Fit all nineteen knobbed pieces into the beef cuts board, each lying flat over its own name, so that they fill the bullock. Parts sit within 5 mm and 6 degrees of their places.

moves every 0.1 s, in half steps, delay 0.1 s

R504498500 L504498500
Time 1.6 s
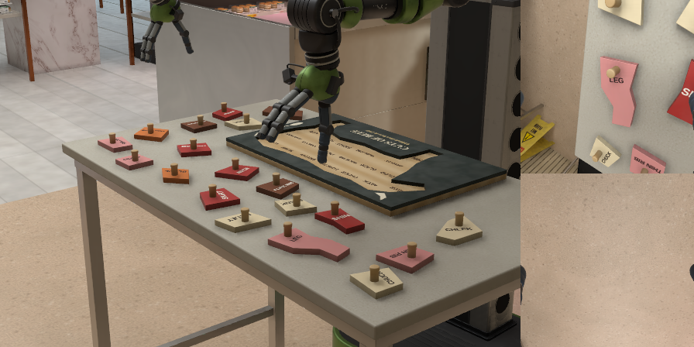C520 R434618836500600500424500435126t500425646i512574647m488574647e505552809 L515613609464588469567548557126t500575645i512426647m488426647e589550672

B503502499
B511507496
B522514492
B533520489
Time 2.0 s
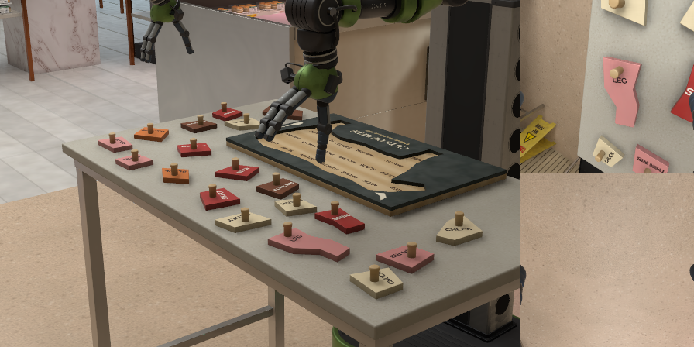C520 R434618835500600499424500435126t500425646i512574647m488574647e505552807 L513612607464588469567548556126t500575645i512426647m488426647e588550670

B541524487
R498496490 B545527485
B547528485
B546528485
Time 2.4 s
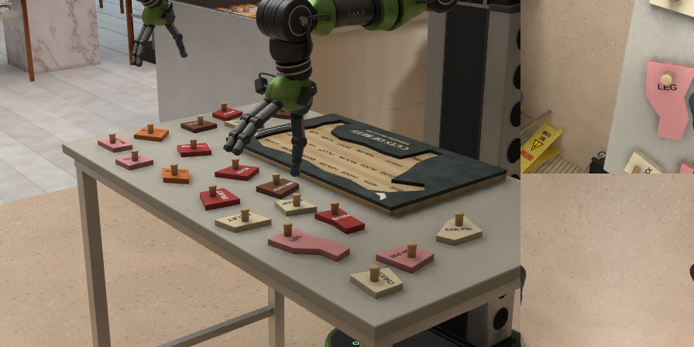C520 R429618821500600500421500439126t500425646i512574647m488574647e500552793 L499613590463588471570548554126t500575645i512426647m488426647e578549653

B541525486
L505494507 B534521488
B525515491
B515509495
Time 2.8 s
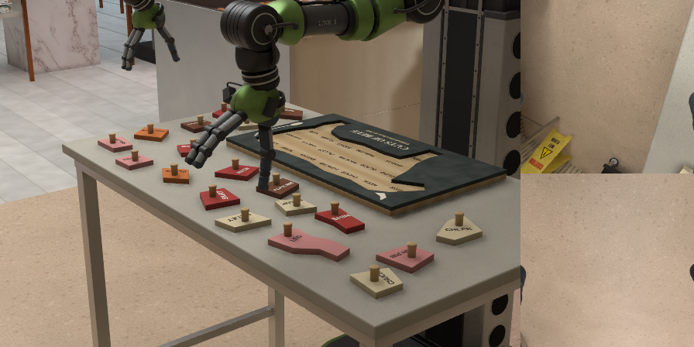C520 R425618809500600500419500442126t500425646i512574647m488574647e495552778 L486613576461588472572548551126t500575645i512426647m488426647e567550635

hold
hold
hold
hold
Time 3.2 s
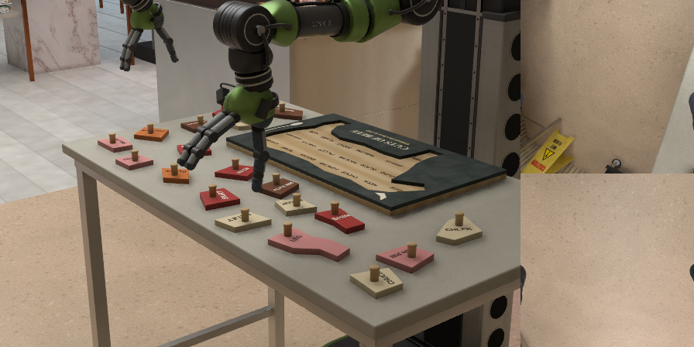C520 R425618809500600500418500442126t500425646i512574647m488574647e494552775 L484613575461588472572548551126t500575645i512426647m488426647e564550632

hold
hold
hold
hold
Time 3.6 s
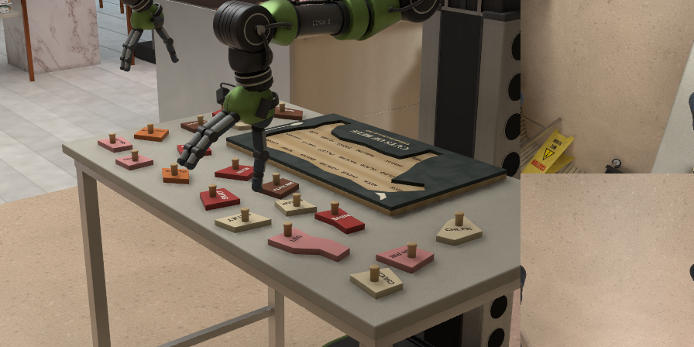C520 R425618808500600500418500442126t500425646i512574647m488574647e493552775 L484613575461588472572548551126t500575645i512426647m488426647e564550631

hold
hold
hold
hold
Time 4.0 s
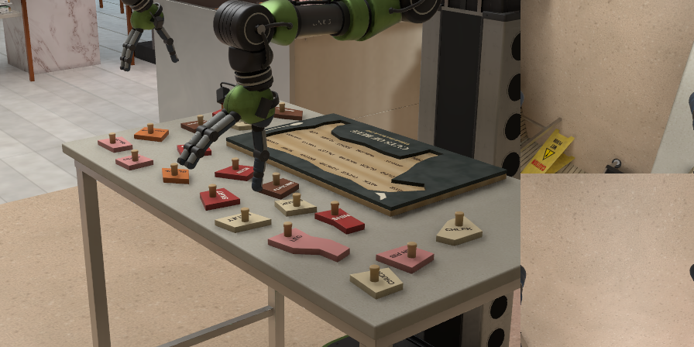C520 R425618809500600500418500442126t500425646i512574647m488574647e493552775 L484613575461588472572548551126t500575645i512426647m488426647e564550631

R506510498495500509500t500506500i500494500m500494500 L506514498503498497500t500493500i500507500m500507500
R509526496489500515500t500512500i500488500m500488500 L510530498506494493500t500488500i500512500m500512500
R522550491491498515500 L525552498512482486500t500488500i500512500m500512500
R533562481495496509500t500511499i500490499m500490499 L542566497518466481500t500489500i500511500m500511500
